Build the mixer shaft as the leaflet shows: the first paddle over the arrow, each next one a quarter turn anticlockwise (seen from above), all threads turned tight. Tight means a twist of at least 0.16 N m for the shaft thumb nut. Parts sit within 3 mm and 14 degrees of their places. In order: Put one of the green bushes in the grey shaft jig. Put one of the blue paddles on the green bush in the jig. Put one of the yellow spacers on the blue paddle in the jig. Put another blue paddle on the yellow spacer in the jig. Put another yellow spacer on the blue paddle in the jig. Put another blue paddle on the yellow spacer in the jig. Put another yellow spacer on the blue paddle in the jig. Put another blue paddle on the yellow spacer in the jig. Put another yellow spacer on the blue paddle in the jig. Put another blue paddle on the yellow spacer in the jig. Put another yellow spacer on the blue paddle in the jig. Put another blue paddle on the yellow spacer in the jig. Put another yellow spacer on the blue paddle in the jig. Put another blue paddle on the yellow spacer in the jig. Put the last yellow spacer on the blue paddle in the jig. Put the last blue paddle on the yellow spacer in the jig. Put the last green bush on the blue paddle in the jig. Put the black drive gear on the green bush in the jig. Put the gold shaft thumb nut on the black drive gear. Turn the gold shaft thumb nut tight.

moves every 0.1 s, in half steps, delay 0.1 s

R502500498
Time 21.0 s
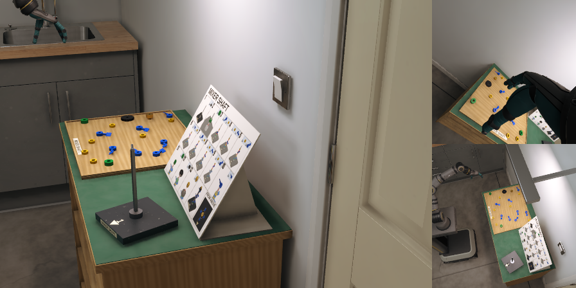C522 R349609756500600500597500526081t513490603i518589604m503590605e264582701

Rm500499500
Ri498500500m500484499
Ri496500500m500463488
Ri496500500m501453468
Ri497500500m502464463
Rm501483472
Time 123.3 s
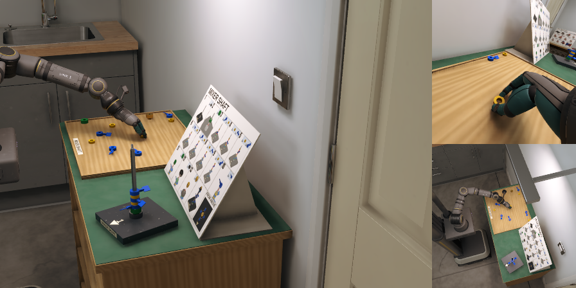C522 R431684724541587529558500418010t514522605i513554606m506536562e321619721

R503436466502506500500t500507499
R503434440502510500500m500500497
R505436410500516500500
R505438387500520500500t500506499m500500498
R506440376500524500500
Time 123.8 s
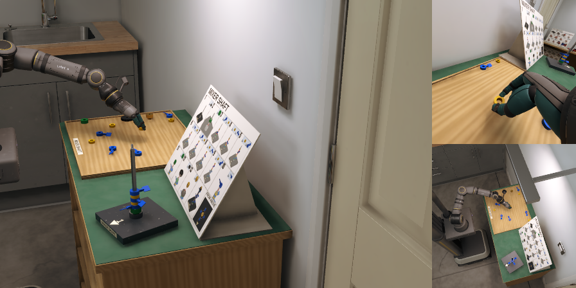C522 R431673716542586527554500416009t513523605i513553605m506537559e320613719

R507440370500524500500
R507440370500524500500
R505440369500524500500
R505440369500524500500
R505442369500524500500
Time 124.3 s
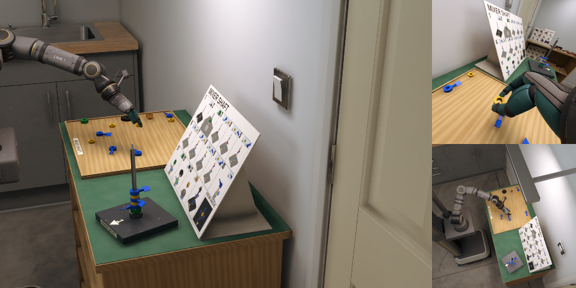C522 R432661691546586520540500408009t513523605i513553605m506537557e323604715

R507442370498526502500
R507442370500526502500
R507440370500524500500
R505440369500524500500
R505442369500524500500
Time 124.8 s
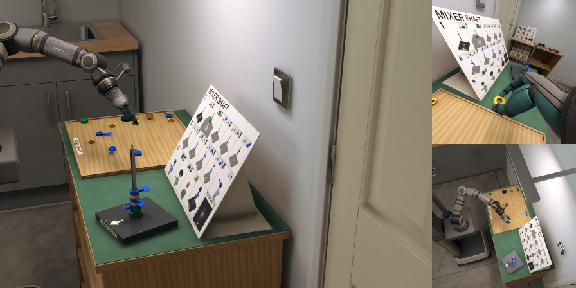C522 R434649665548587512524500403009t513523605i513553605m506536557e330597710

R507444370498524500500e553488468
R507446370498524500500
R508450368498524500500
R506454365500524500500
R506458363500526500500
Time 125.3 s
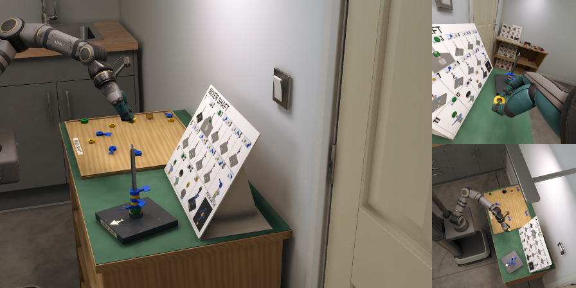C522 R435638638550587504508500400009t513523605i513553605m506536557e340593703

R507464361500526500500
R509468362500524500500
R509472362500524498500
R507478359500524498500
R507482359498524498500
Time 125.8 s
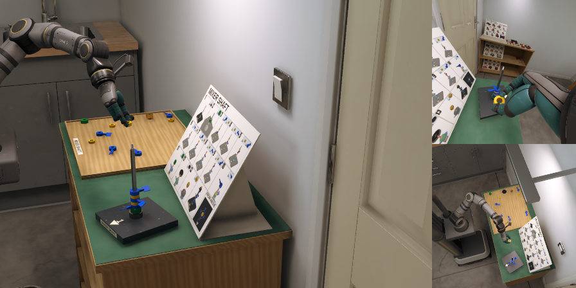C522 R436631611549587496490500400009t513523605i513553605m506536557e353592690

R506488363498524500500
R506492382498520500500
R504494406500516500500
R503496442
R502498470
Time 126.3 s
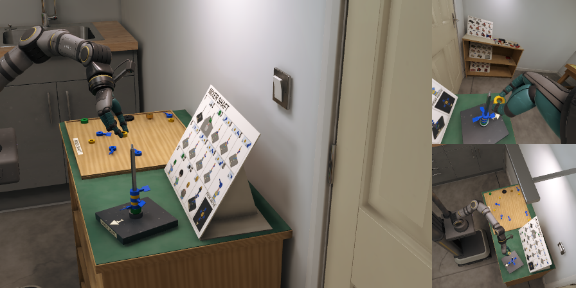C522 R437628585548587488475500403009t513523605i513553605m506536557e365595673

hold
R500500498
hold
hold
Rt501506498
hold
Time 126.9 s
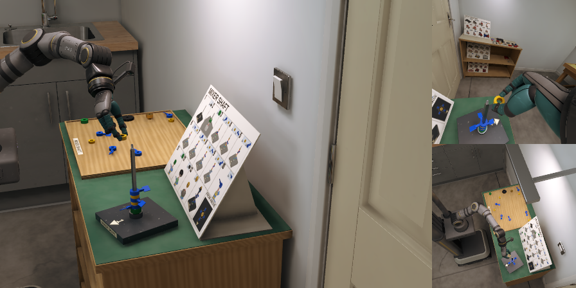C522 R438628581548587487474500404009t513523605i513553605m506536557e366595670

R500500502
hold
hold
hold
R517502494
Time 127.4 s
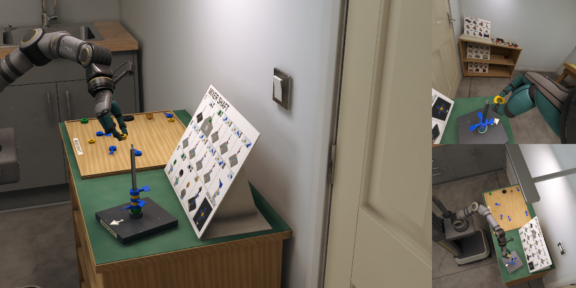C522 R437628581548587487474500404009t514523604i513553605m506536557e366595671

R534508491
R538516490
R532524491
R519532495
R510538498
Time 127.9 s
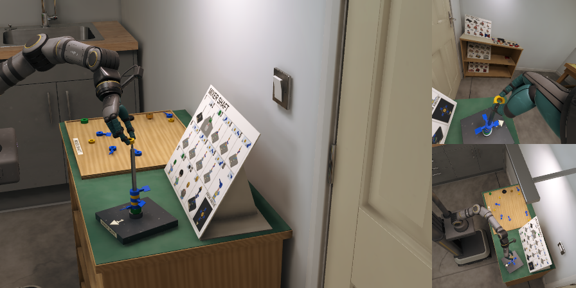C522 R443631580548587487473500404009t514523604i513553605m506536557e369598667

R502546498
R500556500e510522514
R500576500
R500594500
R500606500
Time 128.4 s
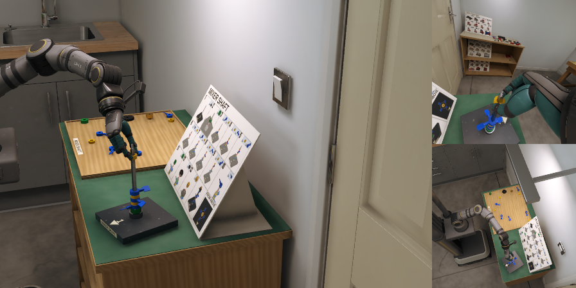C522 R444642579548587487474500404009t514523604i513553605m506536557e371602668

R500608500
R500592500
R500570500
R500542500
hold
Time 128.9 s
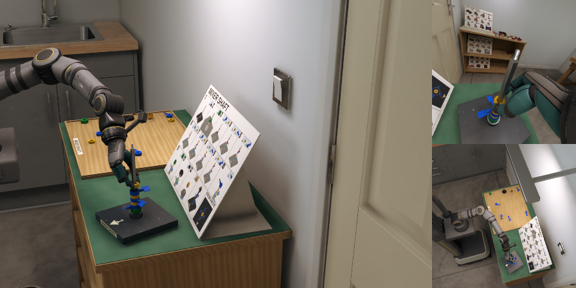C522 R444661579548587487474500404009t514523604i513553605m506536557e374609670

hold
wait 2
R500498500t500503500i500497500
Rt499500500i500499500
R500496500t500499500i500501500
R500494500t500498500i500502500
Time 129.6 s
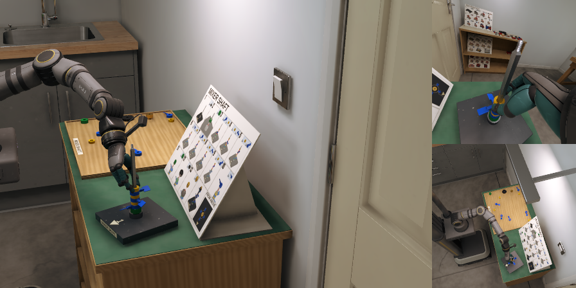C522 R444662580548587487474500404010t514522605i513553606m506536557e374610670

R494482501500502500500t500498500i500503500
R485470506500506500500t500497500i500503500
R461464516500514500500t500492500i500509500m500500502
R441464532500520500500t499488500i500513500
R433468557500524500500t499491500m500500504
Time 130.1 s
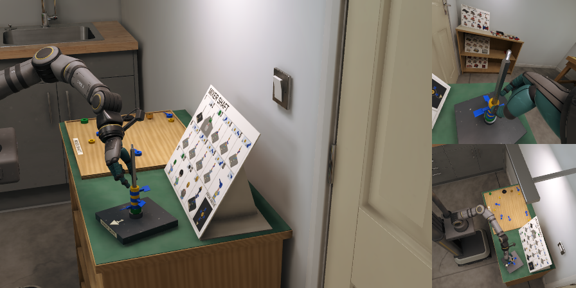C522 R440658581548587485470500405019t514516605i513560606m506536558e373608671

R441474580500522500500
R462486606500518500500e459514595
R483496625500514500500m499500501
R498502637500510502500
R505504642500508502500
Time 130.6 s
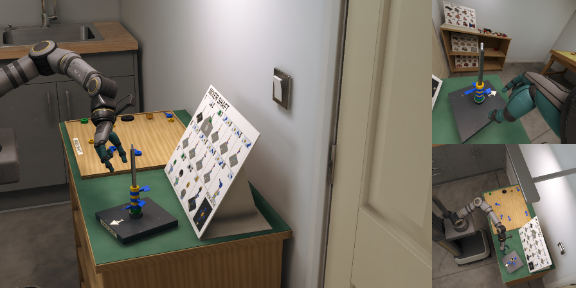C522 R431654599546586479457501409031t513509605i513569606m505536562e366608688

R505504642500506502500m500500501
R507506643500506500500
R507508641500506500500
R507510641500506500500
R507514641
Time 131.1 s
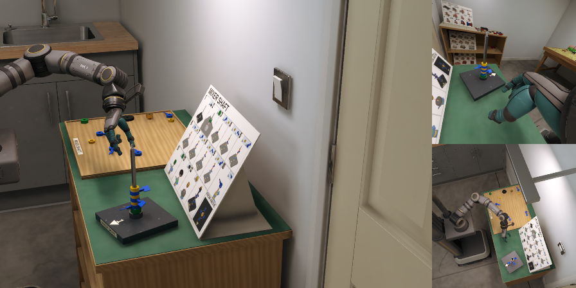C522 R432655628545586476453500412031t513509605i513569606m505536563e356614703

R507514641500504500500
R505518640502504500500e469534532
R505520640502504500500e478534525
R506522638502504502500e483530518
R508524639500504502500
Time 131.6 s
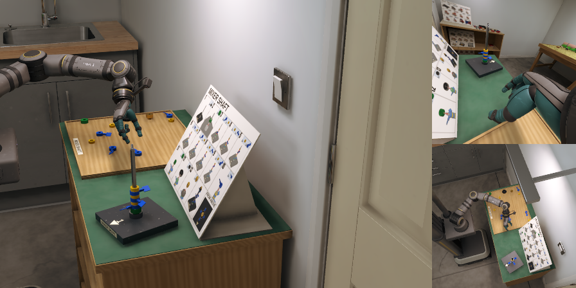C522 R434658656544586475451500413031t513509605i513569606m505536563e348620711

R506526638
R506530636500504500500
R502540624
R501552603
R498560570502502500500
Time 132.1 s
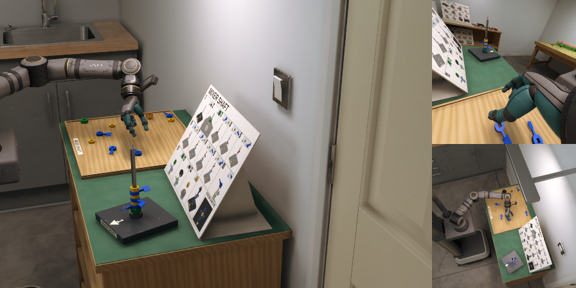C522 R435665683543586473448499414031t513509605i513569606m505536563e348625712

R496562538
R498546514
hold
R500508500
hold
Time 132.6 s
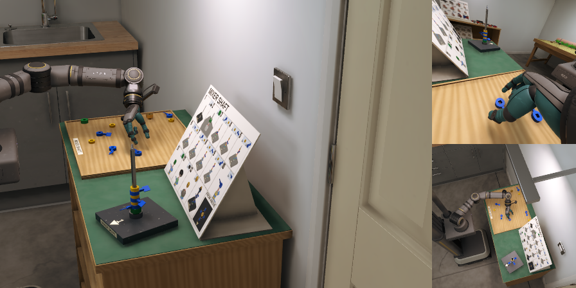C522 R434674690543586473448500415031t513509605i513569606m505536563e349630712

hold
R494510489t500503500i500498500
R487522480t500505500i500496500
R483536475i500495500
R483542475t500504500i500495500
R489544482t500504500i500494500
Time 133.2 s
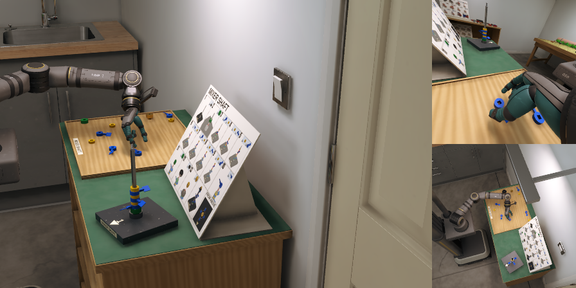C522 R433677688543586474448500415026t513513605i513566606m505536563e347630713

R494540489t500504500i500494500
R497528495t500504500i500493500
Rt500505500i500493500
Rt500505500i500493500
Rt499505500i500493500
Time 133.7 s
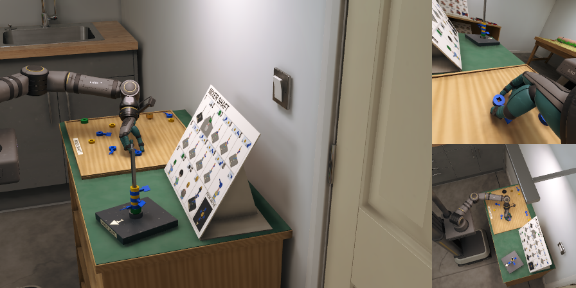C522 R431684686543586474448500415017t514517605i513557606m505536563e346633714

Rt499505499i500492499
Rt499506500i500490499
R504502501t500503499i501492498
R504496501t500506499i501490497m500500498
R503476496m500500497e498494502
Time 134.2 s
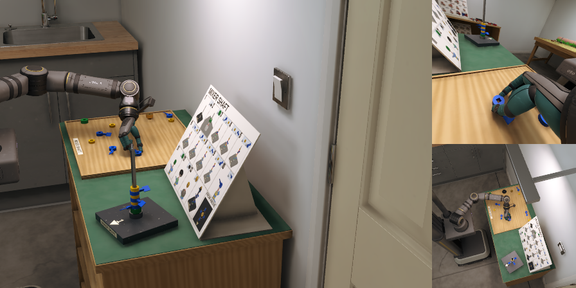C522 R431684686543586473448499415011t513521605i513554607m505536563e345633714

R502450488i501493498e493484503
R503424466502498500500t501506499i501495499m500500497
R505410442500496500500m500500497
R506406418500496500500
R506404404500494500500i500494498
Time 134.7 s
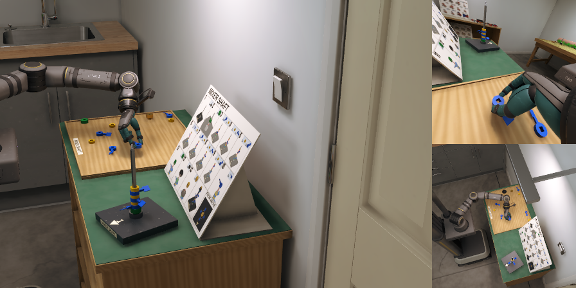C522 R431674682543587474449500414012t513520605i513552606m505537558e345629715

R506404396
R506404392500494500500
R506404390
R507406388498494500500e520454477
R507408388e525456471
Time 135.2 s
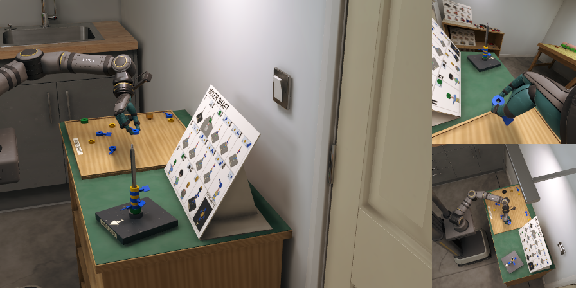C522 R433655662544587476452500412012t513520605i513552606m505537557e346618712

R507412384498494500500e527456466
R508418380500494500500e533454458
R508426376500494500500
R507434372500494500500
R508444368498494500500
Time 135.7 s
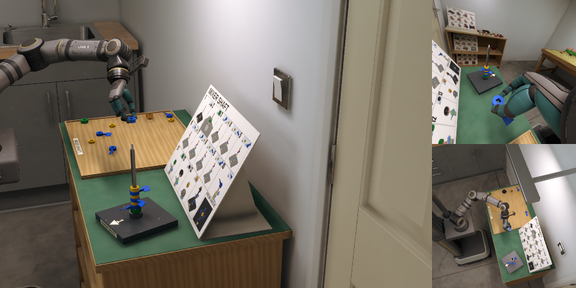C522 R434638639544587478455500411012t513520605i513552606m505537557e352609705

R508454364500494500500
R509464360500494500500
R509474358500494498500
R509484358498494498500
R509492358498494498500
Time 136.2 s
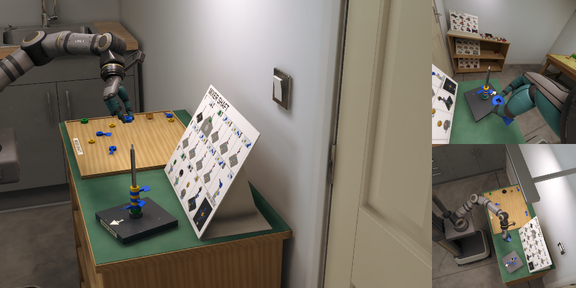C522 R436628612545587480459500409012t513520605i513552606m505537557e360601691

R509498362498494500500t500506498
R508502380t500507498
R506502404500496500500i501494498m500500499
R503502440
R500502470500498498500t500506499i501495499
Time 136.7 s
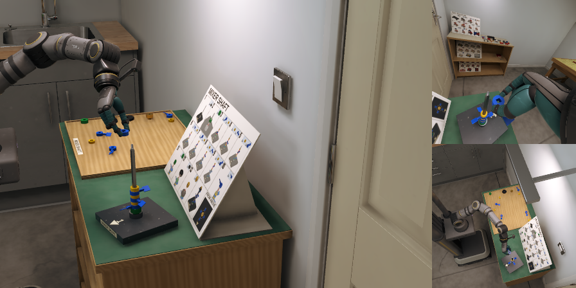C522 R437628586546587481462500407011t513521604i513552606m505537557e367598674

hold
R500500498
hold
hold
R519504493500502500500
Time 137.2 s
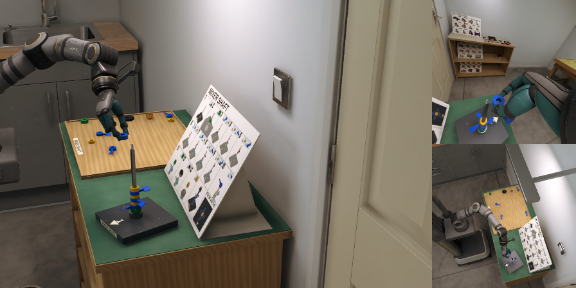C522 R437628582547587482463500407011t513521604i513553606m505537557e368598671

R535510485
R537520483
R528530486500502500500
R515538494e515526494
R507546497e511524506
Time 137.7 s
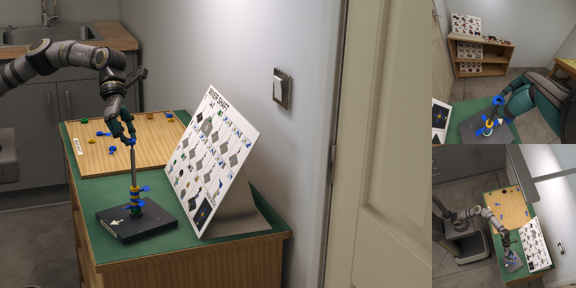C522 R443631580546587481462500408011t513521604i513553606m505537557e371601666

R502564500e510526514
R500584500e509530518
R500604500e511538518
R500614500
R500604500
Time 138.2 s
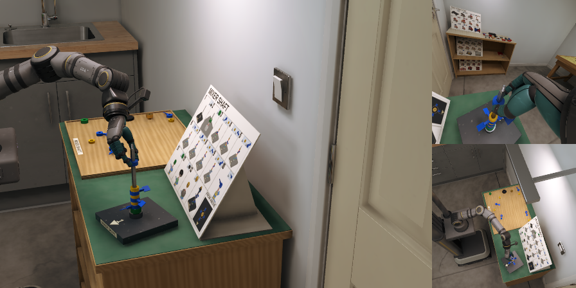C522 R443647579546587481462500408011t513521604i513553606m505537557e373607668

R500584500
R500550500
hold
R500508500
hold
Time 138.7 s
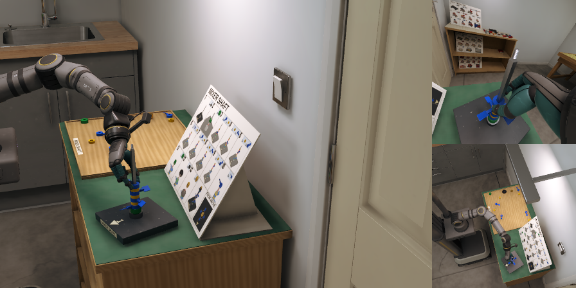C522 R443660579546587481462500408011t513521604i513553606m505537557e375613670

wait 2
Rt500504499i500495499
R500498500t500501500i500498500
R500496500t500499500i500501500
R498494500t500499500i500501500
R493482503t500498500i500502500
R485470508t500498500i500503500
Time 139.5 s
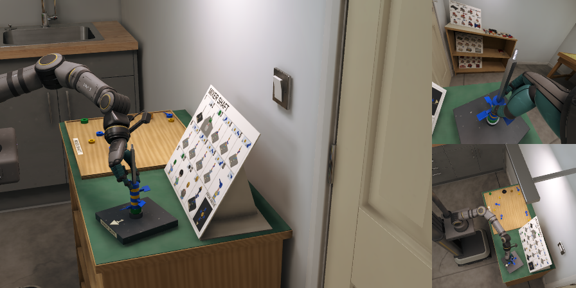C522 R443659580546587481462500408014t513519605i513554606m505537556e375613670

R460462522t500495500i500507499m500500501
R435462541500498500500t500490500i500512499m500499503
R423468571500496500500t500490500i500512499
R425476598500494500500t500494500m500500504
R439488620500492500500t500499500m500501503
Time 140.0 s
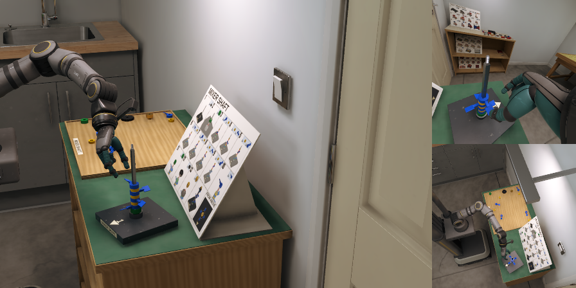C522 R433653587547586482463500407029t512510605i513567605m505536559e370606678

R454498635500490500500i500501500e419486607
R463504640500488502500e416500601
R467506643500488502500m500500501e413508594
R468506643502488502500e408512587
R468504643502488500500
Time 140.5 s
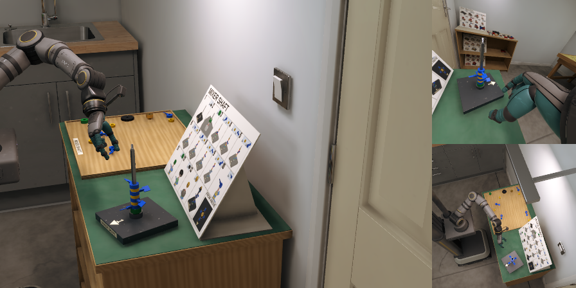C522 R424652614548586485470500405030t512510605i513569605m505537562e354602699

R468504643500488500500
R468506643500488502500
R469506641500486502500
R469506641500486502500
R471506641502484500500
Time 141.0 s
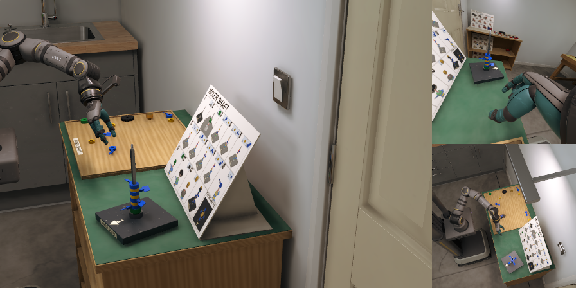C522 R418653643549586489479500402030t512510605i513569605m505536562e334606714

R469508641502482500500
R471508639502476500500
R469510639500472500500
R469512639500466500500
R469512639500462502500
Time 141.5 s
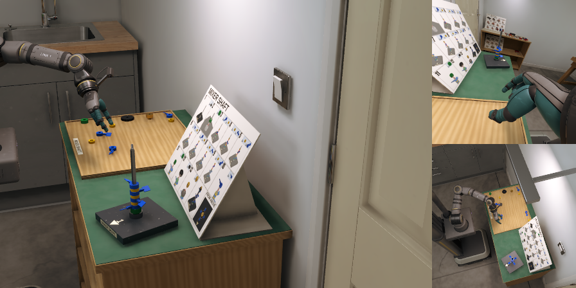C522 R412655672550586497494500400030t512510605i513569605m505536562e314610719

R471514637502458502500
R471516637502454502500
R471518637502452500500
R471518637500450500500
R471516637500450500500e450504484
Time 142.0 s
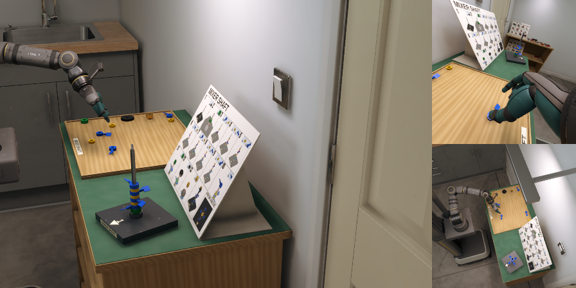C522 R406658700549586512524500403030t512510605i513569605m505536562e298611717

R473516638500448500500e460502486
R473516638500448500500
R473518638502450500500
R472520635502450500500
R474522634502450502500
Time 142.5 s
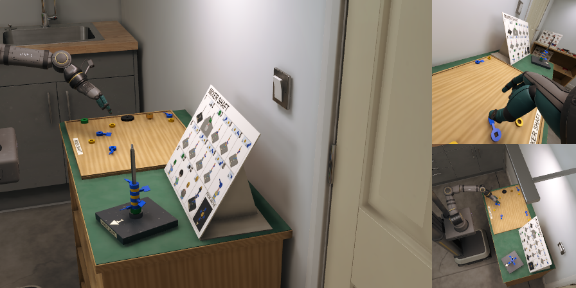C522 R400662729542587527556499417030t512510605i513569605m505536562e289612715

R477534624500452500500
R486546609500458500500
R493558576500470500500
R501558545502480500500
R503544519
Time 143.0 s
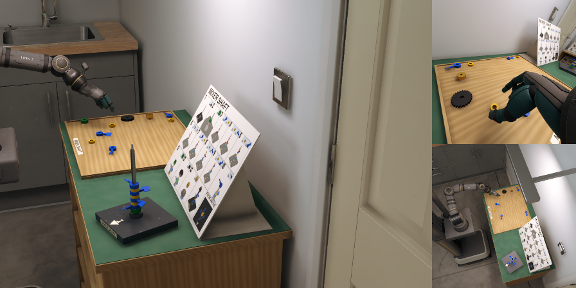C522 R396670751532587538577499436030t512510605i513569605m505536562e290612715

hold
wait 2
R502500498
hold
R507504495t500505500i500495500
R514514486
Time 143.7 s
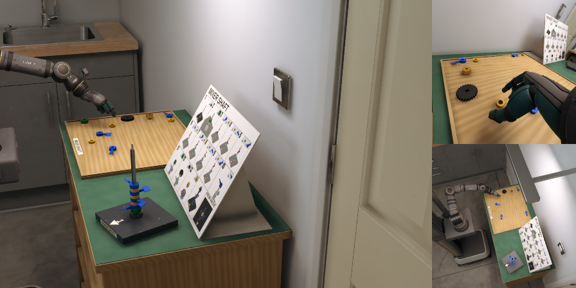C522 R396674753531586540579500438030t512510605i513569605m505536562e291614716

R521526479i500495500
R524538477t500504500i500495500
R521544481t500504500i500495500
R514544488t500504500i500495500
R507534491t500505500i500495500
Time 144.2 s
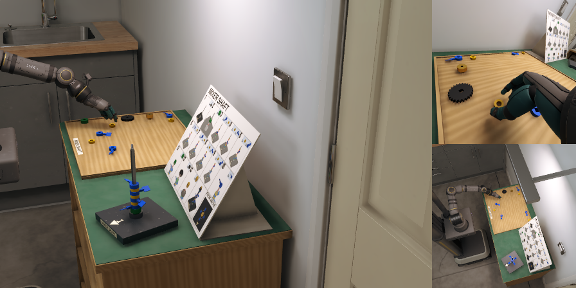C522 R399680750531586540579500439020t513516605i513561605m505536562e294615717

R503520496t500505500i500495500
Rt500505500i500495500
Rt500505500i500495500
Rt499506500i500494500
Rt499506500i500494500
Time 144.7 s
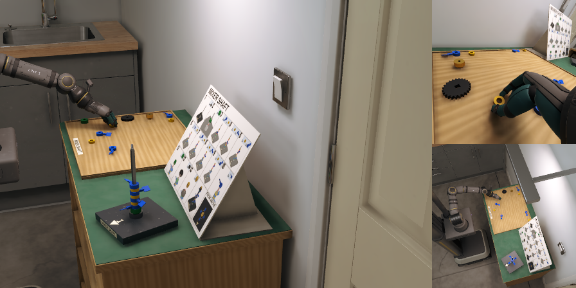C522 R400684749531586540579500439012t514521605i513554606m505536562e295616718

Rt499503499i500497499
R502500498t500507498i501494498m500500498
R503486496m500500497
R503464492t499509498i501494498
R508442477500506500500m500500497
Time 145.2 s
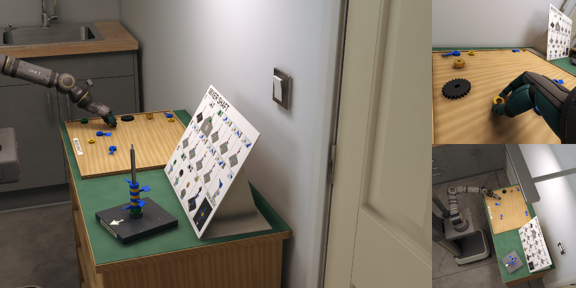C522 R400684749531586540579500438009t514522605i513552605m505537561e295616718

R511434451500514500500t500507499i501495499m500500497e488474488
R518434422500524502500e488476488
R524436396500532502500
R526438381500536500500
R527440373498538500500
